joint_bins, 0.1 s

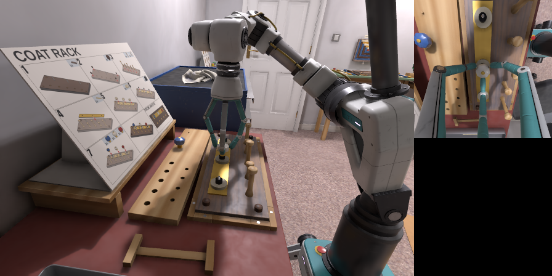R joints 148 21 -107 101 -57 82 103, 507 36 71, 0 0 -100, -87 50 0, 39, tips 0 -25 199, 23 14 200, -23 13 200. Torso joints 103. Base. Camera 485 605 362, 11 -90 -42, -99 -13 3

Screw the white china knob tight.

124 129 133 128 125 132 88 60 128 128 128 128 128 128 128 128 128 128 128 128 128
